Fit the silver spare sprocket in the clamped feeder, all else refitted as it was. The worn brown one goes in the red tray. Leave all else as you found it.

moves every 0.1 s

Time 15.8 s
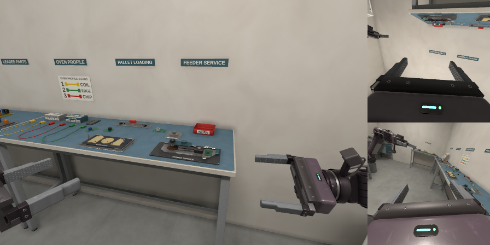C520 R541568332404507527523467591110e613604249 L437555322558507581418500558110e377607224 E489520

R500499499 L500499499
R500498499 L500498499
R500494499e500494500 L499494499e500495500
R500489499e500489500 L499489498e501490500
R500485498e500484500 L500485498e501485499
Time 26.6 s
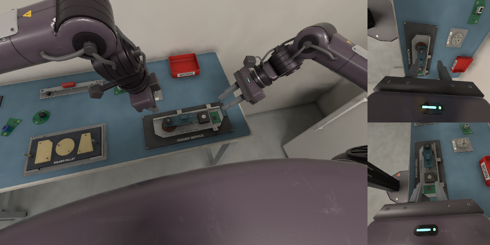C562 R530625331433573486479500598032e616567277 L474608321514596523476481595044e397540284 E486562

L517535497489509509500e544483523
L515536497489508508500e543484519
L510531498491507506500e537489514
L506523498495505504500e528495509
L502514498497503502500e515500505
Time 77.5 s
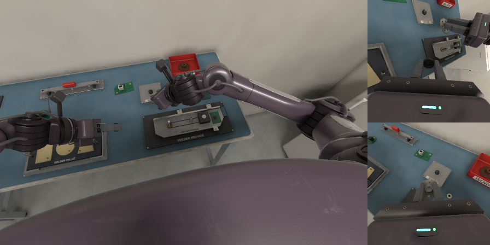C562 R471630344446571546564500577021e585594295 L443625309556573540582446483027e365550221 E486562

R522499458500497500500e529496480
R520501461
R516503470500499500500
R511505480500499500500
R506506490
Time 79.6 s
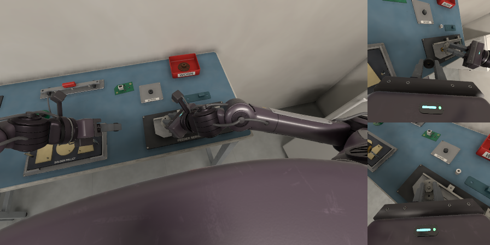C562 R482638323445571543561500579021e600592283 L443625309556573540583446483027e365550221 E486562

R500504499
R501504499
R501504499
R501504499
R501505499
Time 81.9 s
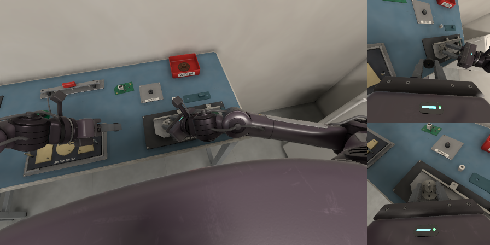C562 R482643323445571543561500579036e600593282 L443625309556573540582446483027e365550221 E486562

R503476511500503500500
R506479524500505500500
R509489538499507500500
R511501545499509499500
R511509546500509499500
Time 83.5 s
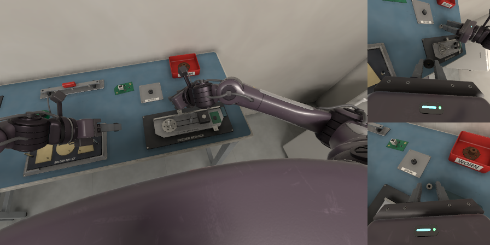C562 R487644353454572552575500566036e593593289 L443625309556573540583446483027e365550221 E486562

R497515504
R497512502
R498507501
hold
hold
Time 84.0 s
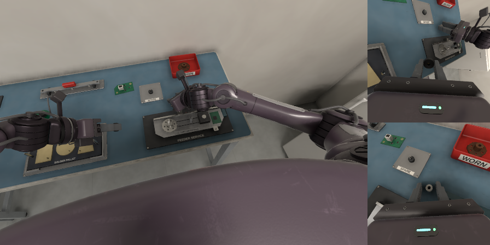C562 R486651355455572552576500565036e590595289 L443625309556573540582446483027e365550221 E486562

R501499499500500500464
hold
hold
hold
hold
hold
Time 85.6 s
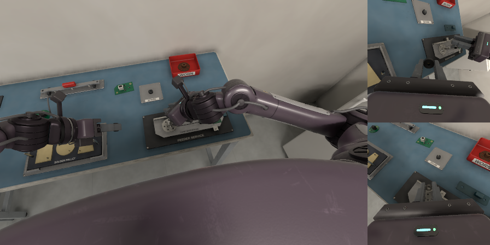C562 R483632330447572545564500577017e597591287 L443625309556573540582446483027e365550221 E486562

R497501473500497500500
R498504484500498500500
R500505493
hold
hold
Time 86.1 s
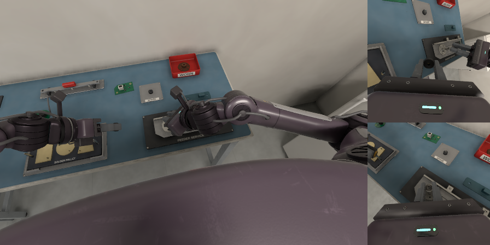C562 R482634323446572543561500579017e598592285 L443625309556573540583446483027e365550221 E486562

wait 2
R501501499
R501502500
R501504500
R501504499
R501504499
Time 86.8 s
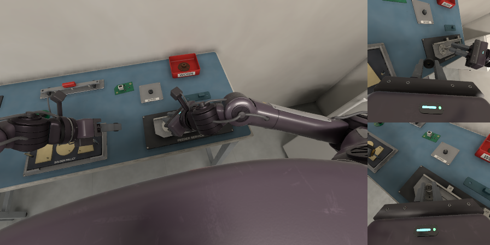C562 R482635323445572543561500579017e598592284 L443625309556573540582446483027e365550221 E486562

R501505499
R501505499
R501505499
R501505499
R501504499
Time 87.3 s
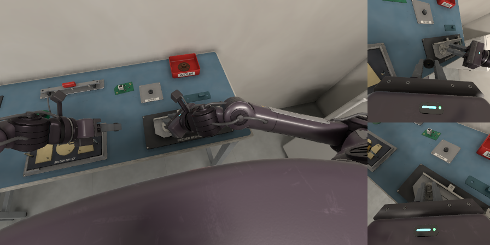C562 R482638323446572543561500579016e599592283 L443625309556573540583446483027e365550221 E486562

R501504499
R501504499
R500505499
R500505499
R501504499
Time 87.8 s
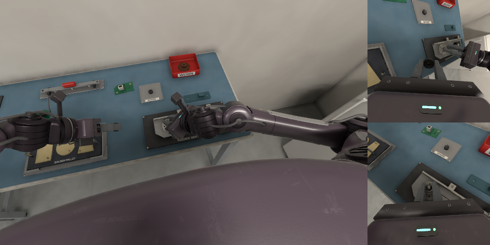C562 R482641323446572543561500579016e599593282 L443625309556573540583446483027e365550221 E486562

R501504499
hold
hold
hold
R501500499500500500516
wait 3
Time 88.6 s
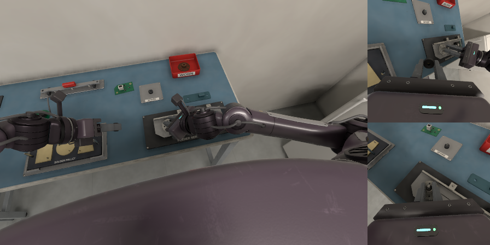C562 R482642323446572543561500579016e599593282 L443625309556573540583446483027e365550221 E486562

hold
hold
hold
R500499499
R500495499
R501489499500499500500
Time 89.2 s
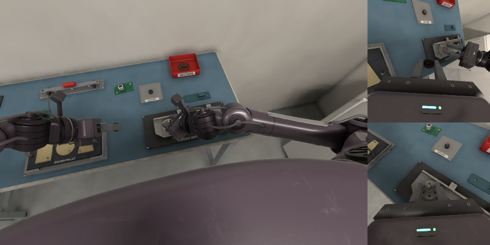C562 R482641323446572543561500579032e599593282 L443625309556573540583446483027e365550221 E486562

R504483503500496500500
R510478510500492500500
R519481518500488500500
R526491524500484500500
R528499526499482500500
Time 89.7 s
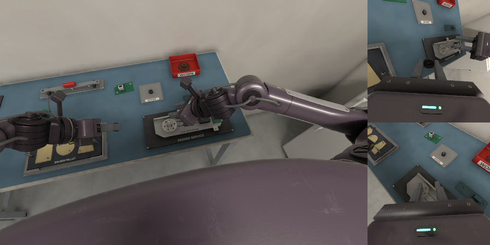C562 R489633330439572532546499589032e605583285 L443625309556573540582446483027e365550221 E486562

R527503526499481500500
R526504525500481500500
R525504524500482500500
R525504524500482500500
R526504524500482500500
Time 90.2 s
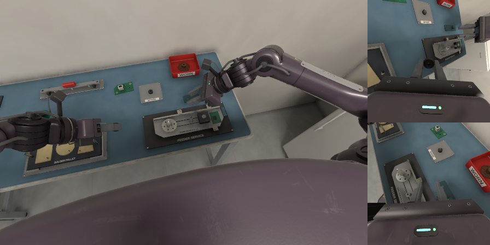C562 R504636344432573508512500599032e606577288 L443625309556573540583446483027e365550221 E486562

R527505525500482500500
R527506526500483500500
R523508523500485500500
R517509518500489500500
R510509511500494500500e485494516
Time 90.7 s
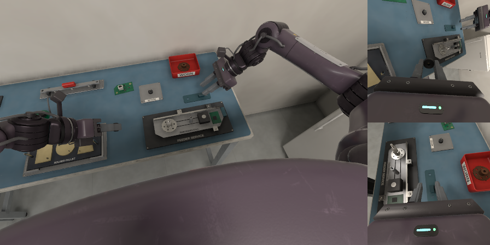C562 R517640357432572488483500599032e596575299 L443625309556573540583446483027e365550221 E486562

R504507504500497499500e490494512
R501504500501498499500e494497506
R500502498
hold
hold
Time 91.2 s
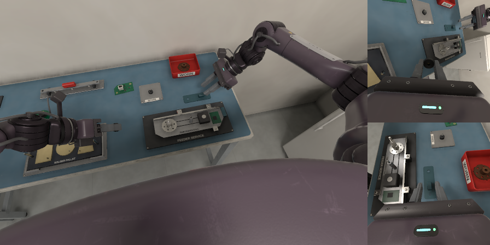C562 R518642359433573486480500598032e594573302 L443625309556573540583446483027e365550221 E486562

hold
R498505499
R496510498
R494514497
R493515498
R495512498
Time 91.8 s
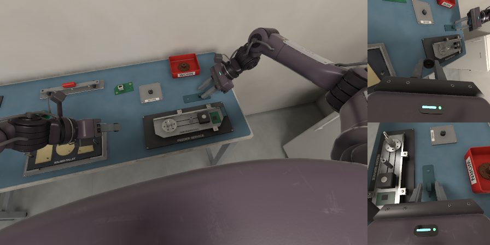C562 R515648358433572486480500598032e592576303 L443625309556573540583446483027e365550221 E486562

R498506499
R499502499
hold
hold
R500499499500500500468
hold
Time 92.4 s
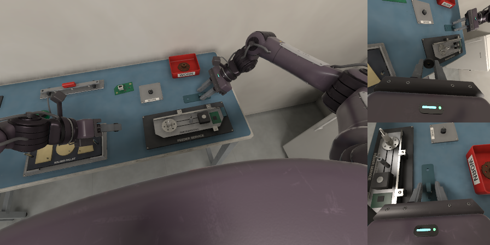C562 R515650358433573486480500598032e591577303 L443625309556573540583446483027e365550221 E486562

hold
hold
hold
hold
R501498498
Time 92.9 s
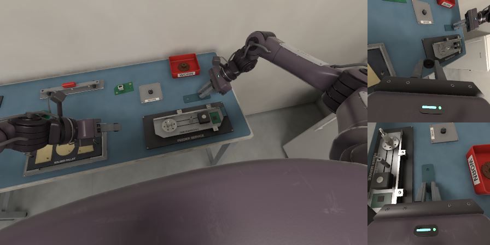C562 R515650358433573486480500598013e591577303 L443625309556573540583446483027e365550221 E486562

R501493498
R500487498
R496476493
R493468485
R487469473
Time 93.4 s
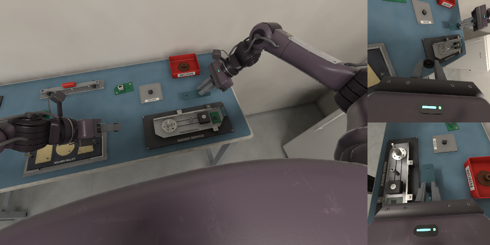C562 R512639354433573486480500598013e596574301 L443625309556573540582446483027e365550221 E486562

R481475464
R478483458
R477488457
R478492459
R480494463
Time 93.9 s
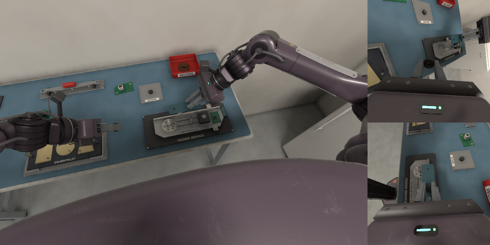C562 R501632334433573486480500598013e603574294 L443625309556573540583446483027e365550221 E486562

R485498471
R490502479
R495504488
R498505495
R500503498
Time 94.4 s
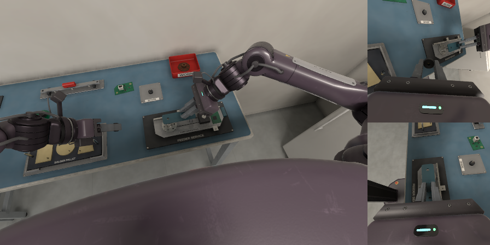C562 R496633325433573486480500598013e603576292 L443625309556573540583446483027e365550221 E486562

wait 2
R501500499
R502501499
R502503499
R501504499
R500504499
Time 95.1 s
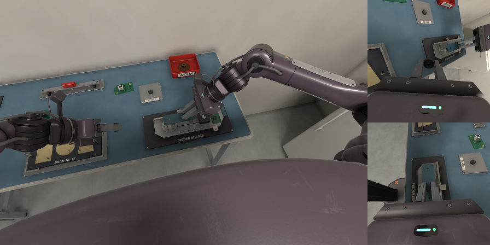C562 R496634324433573486480500598013e604576292 L443625309556573540583446483027e365550221 E486562

R500504499
R501504499
R501504499
R501504499
R500504499
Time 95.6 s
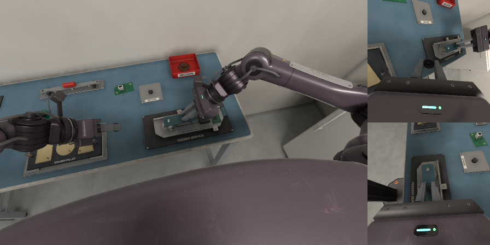C562 R496637324433573486480500598013e603577291 L443625309556573540583446483027e365550221 E486562

R500503499
hold
hold
hold
R501500499500501500515
hold
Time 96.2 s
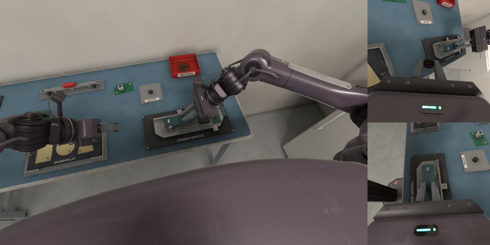C562 R496638324433573486480500598013e603577291 L443625309556573540583446483027e365550221 E486562

hold
hold
hold
hold
hold
hold
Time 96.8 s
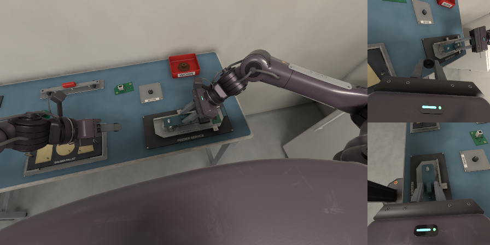C562 R496638324433573486480500598028e603577291 L443625309556573540583446483027e365550221 E486562

R500496499
R500490499
R504481499500501501500 L503500500
R510472500500503501500 L509501502498499502500
R522471503500505501500 L518501504496499506500
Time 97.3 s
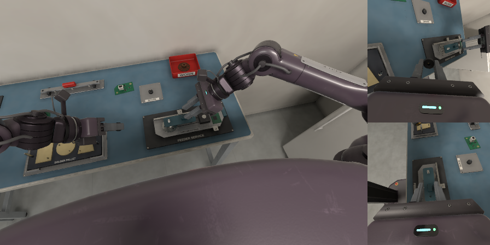C562 R499629325432572489484500599028e606573290 L445626310554575539584448485027e365551224 E486562

R535478505500507501500 L527502507493498509500e505496553
R545487506500509501500 L532503509490497511500
R549495507500510502500 L532503510489497513500
R549499507500509502500 L531503509488497514500
R546499506500508502500 L530502508488496514500
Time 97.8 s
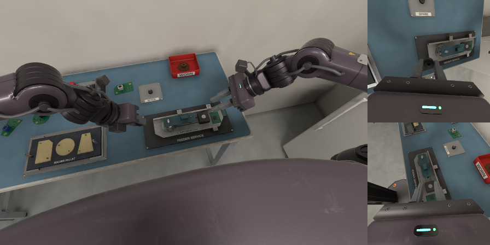C562 R524624328429570500501500600028e619555273 L462628315533591525594467498027e374547259 E486562

R538499504500506501500 L529502508489496514500e548486566
R528500502500504501500 L529503508489497514500e557486560
R518500501 L530504508488497513500e560492551
R511499501500501500500 L531506508489497512500e563496542
R504499500 L528508506491497511500e556499531
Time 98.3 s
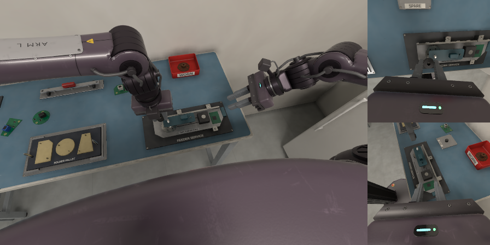C562 R536624330428569504506500600028e622544266 L478631320507600505599493509027e404541289 E486562

L521509504494498508500e545500520
R499499498 L513509501496499505500e530495511
L504507500e517495505
L500504500e508498502
L499502499e504500501
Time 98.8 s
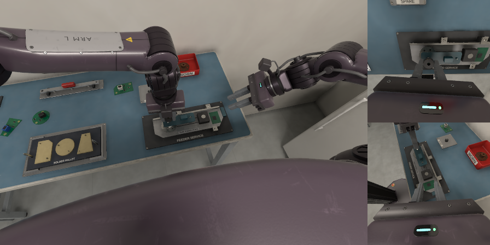C562 R536624330428569504506500600028e622544266 L483635321500600500599500511027e419540294 E486562

L499500499500500500500
hold
hold
hold
hold
R498499498 L498499498
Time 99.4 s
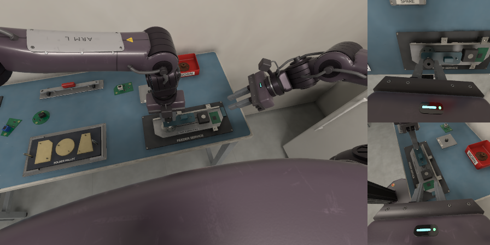C562 R536624330428569504506500600028e622544266 L483635321500600500599500511027e419540294 E486562

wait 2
R499499498
hold
L499500499
L498502499
L497504500
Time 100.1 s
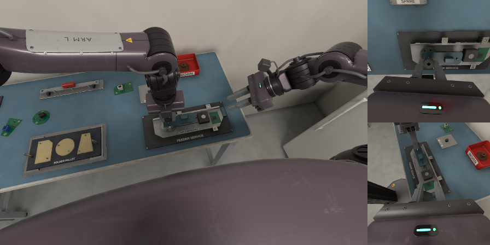C562 R535624330428569504506500600028e622544266 L483635321500600500599500511027e419540294 E486562

L498506500
L499507499
L500506498
L500505498500504500500
L499503499500522500500
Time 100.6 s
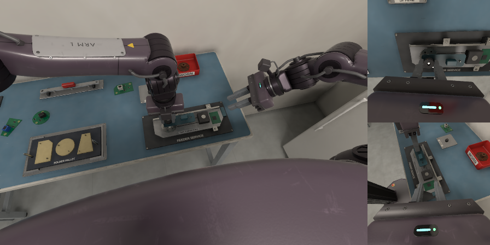C562 R535624330428569504506500600028e622544266 L482639321500600500600500508027e419542295 E486562

L499502499500542500500e508490501
L500502499500552500500
L500502499500554500500e508484500
L500502499500553500500
L500502499500553500500
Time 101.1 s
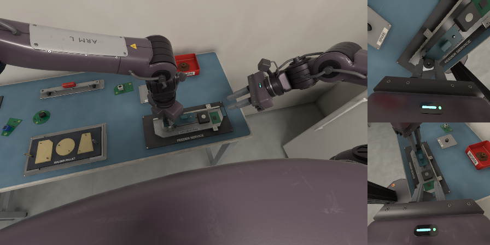C562 R535624330428569504506500600028e622544266 L482639322500600500568500427027e423534295 E486562

L500502499500554500500e511484499
L500502499500554500500
L500502498500553500500
L500502498500553500500e513485498
L500502498500554500500
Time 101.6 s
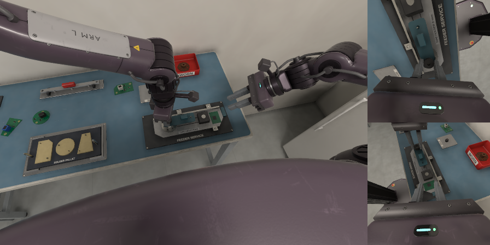C562 R535624330428569504506500600028e622544266 L482639322500600500474500403027e428525293 E486562

L500502498500554500500
L500502498500553500500
L500502498500553500500e510494499
L500502498500554500500e504501501
L500502497500554500500e503501501
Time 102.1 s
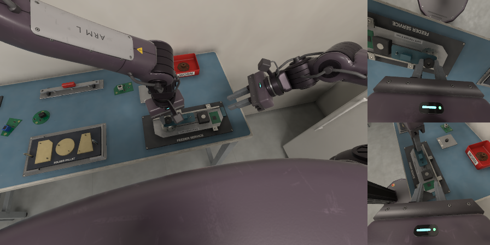C562 R535624330428569504506500600028e622544266 L482639322500600500404500471027e432520292 E486562

L500502497500554500500e504501501
L499502497500554500500e501503501
L499502497500553500500e500505502
L499502497500553500500e503502501
L499502498500553500500e503502501
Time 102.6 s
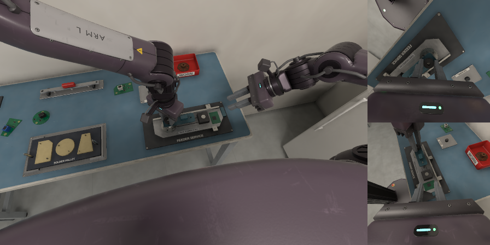C562 R535624330428569504506500600028e622544266 L482639322500600500418500557027e432520292 E486562

L499502498500554500500e502503501
L499502498500554500500e502503501
L499502498500553500500e502502501
L499502498500553500500e501504502
L499502498500553500500e503502501
